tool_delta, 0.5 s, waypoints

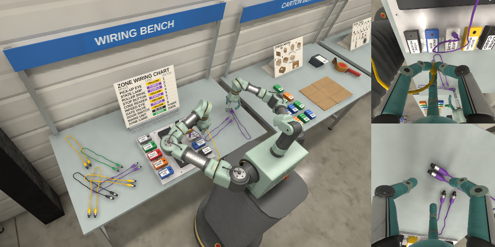R 453 1269 1225, 0 100 -1, 36 -1 -93, 74, tips 0 -45 147, 39 23 147, -39 23 147. L 210 1156 894, 12 99 9, -86 6 50, 8, tips 0 12 146, 9 -6 146, -11 -7 146. Base. Camera 1332, 7 77 63, 100 -9 0

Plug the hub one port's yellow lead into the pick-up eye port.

R500500500500500500499t500500500i500500500m500500500 L537519550491514459492t500484491i481511487m519512487 B500500500
